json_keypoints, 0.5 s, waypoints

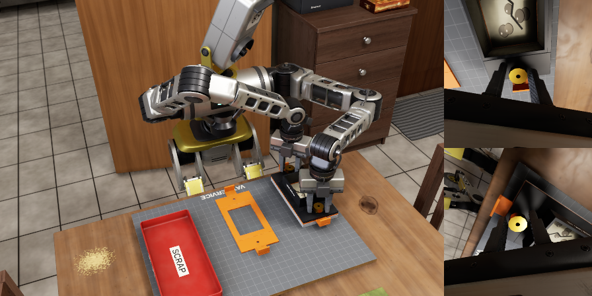R 311 123 58, 0 0 -100, 70 71 0, 36. L 490 126 58, 0 0 -100, 34 94 0, 36. Base. Camera 1303 -369 968, -77 22 -60, 31 95 -5
{"right": {"points": [310.9, 122.6, 177.8, 291.2, 102.9, 57.7, 330.8, 142.8, 57.9]}, "left": {"points": [490.6, 126.4, 178.2, 500.0, 152.9, 58.2, 480.9, 99.8, 58.2]}, "base": [0.0, 0.0, 0.000]}

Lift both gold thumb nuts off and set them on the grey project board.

{"right": {"points": [311.2, 122.5, 178.0, 304.3, 115.5, 58.0, 318.3, 130.0, 58.0]}, "left": {"points": [489.7, 126.4, 178.5, 493.8, 135.9, 58.5, 487.2, 116.6, 58.5]}}
